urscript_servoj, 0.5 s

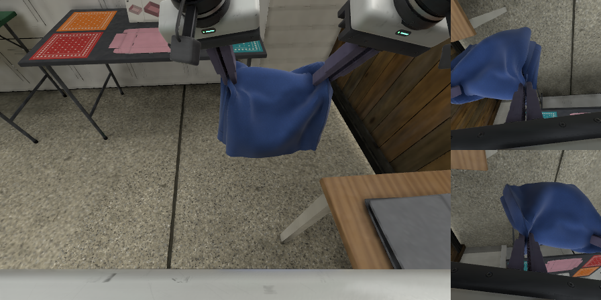R joints 85 54 -59 117 82 -94 62, 492 -198 1116, 43 18 -88, -1 98 20, 6. L joints 111 22 -90 103 87 -78 82, 497 -8 1115, 42 -20 -88, 7 98 -19, 4. Torso joints 393. Base. Head 0 55. Camera 143 0 1352, 58 0 -82, 0 -100 0
servoj([1.4887, 0.9354, -1.0282, 2.0431, 1.4315, -1.6352, 1.0830]) # right
rq_move(242) # right
servoj([1.9312, 0.3786, -1.5743, 1.7996, 1.5138, -1.3544, 1.4347]) # left
rq_move(247) # left
set_torso([0.393])
set_base([0.000, 0.000, 0.0000])
set_head([0.0008, 0.9522])

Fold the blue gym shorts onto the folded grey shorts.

servoj([1.4901, 0.9380, -1.0262, 2.0490, 1.4329, -1.6365, 1.0848]) # right
rq_move(246) # right
servoj([1.9344, 0.3790, -1.5733, 1.8051, 1.5133, -1.3570, 1.4413]) # left
rq_move(251) # left
set_base([0.132, 0.000, -0.0002])
